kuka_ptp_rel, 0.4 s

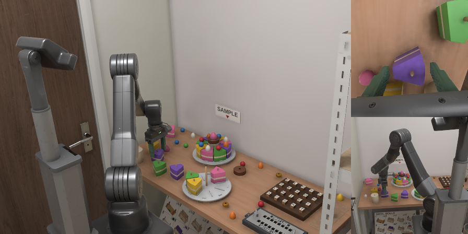R joints -46 46 86 0 49 126, 460 324 51, 0 -1 -100, -98 -18 0, 70. Torso joints 493. Base. Camera -555 -1050 999, 58 70 -41, 75 -66 -7

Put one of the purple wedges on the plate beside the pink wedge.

PTP_REL {A1 0.00, A2 1.17, A3 0.23, A4 0.00, A5 -1.40, A6 0.01}
